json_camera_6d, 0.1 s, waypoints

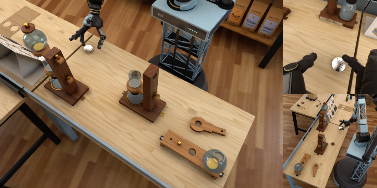R -312 -314 1411, -17 93 32, -97 -22 13, 81, tips 0 -53 176, 30 122 159, 0 51 178, -30 124 157. Camera 1116, -2 -52 -86
{"arm": {"position": [-0.312, -0.314, 1.411], "rotation": [-0.192, 0.285, -0.939, -0.966, -0.224, 0.129], "gripper": 0.081, "thumb": [0.000, -0.053, 0.176], "index": [0.030, 0.122, 0.159], "middle": [0.000, 0.051, 0.178], "ring": [-0.030, 0.124, 0.157]}}

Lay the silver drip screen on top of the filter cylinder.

{"arm": {"position": [-0.341, -0.333, 1.447], "rotation": [-0.225, 0.292, -0.930, -0.953, -0.266, 0.147], "gripper": 0.081, "thumb": [0.000, -0.053, 0.176], "index": [0.030, 0.125, 0.156], "middle": [0.000, 0.051, 0.178], "ring": [-0.030, 0.124, 0.158]}}
